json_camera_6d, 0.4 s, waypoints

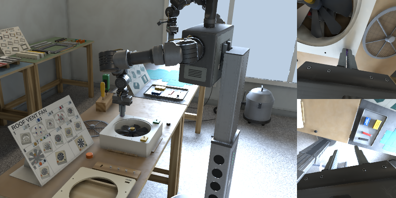R 151 -381 2076, -3 93 37, -17 -37 91, 48. L -158 93 1829, -3 93 37, -95 -15 28, 5. Base. Camera 878, 3 -93 -38
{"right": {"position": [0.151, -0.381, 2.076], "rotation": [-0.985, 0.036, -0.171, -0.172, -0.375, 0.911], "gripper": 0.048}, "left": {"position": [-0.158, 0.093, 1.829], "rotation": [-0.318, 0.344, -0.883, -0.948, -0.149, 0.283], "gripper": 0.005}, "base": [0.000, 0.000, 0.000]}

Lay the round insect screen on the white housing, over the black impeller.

{"right": {"position": [0.151, -0.381, 2.076], "rotation": [-0.985, 0.036, -0.171, -0.172, -0.374, 0.911], "gripper": 0.048}, "left": {"position": [-0.158, 0.090, 1.828], "rotation": [-0.314, 0.344, -0.885, -0.949, -0.146, 0.280], "gripper": 0.018}, "base": [0.000, 0.000, 0.000]}
